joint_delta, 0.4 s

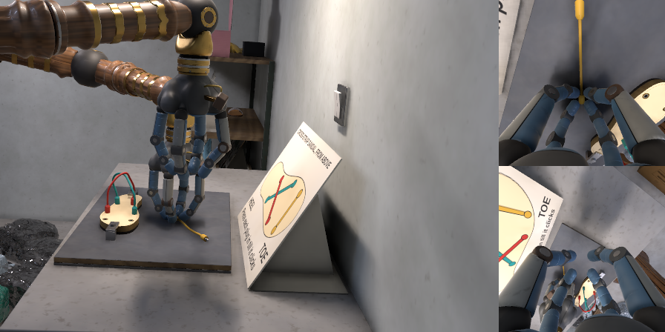R joints 32 90 -82 71 87 -98 -126, 833 -218 211, 0 0 -100, -97 26 0, 38, tips 0 -29 179, 28 0 179, 0 29 179, -29 0 179. L joints 17 79 -89 71 79 -87 130, 793 19 36, 0 0 -100, -25 -97 0, 19, tips 0 19 179, 19 0 179, 0 -20 179, -19 0 179. Torso joints 319. Camera 886 -1251 468, 6 97 -23, 100 -4 7

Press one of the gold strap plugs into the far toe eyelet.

R500500500499500500499499i500500500m500500500r500500500 L500498499499499501499492t500494500i494500500m500503499r503500499
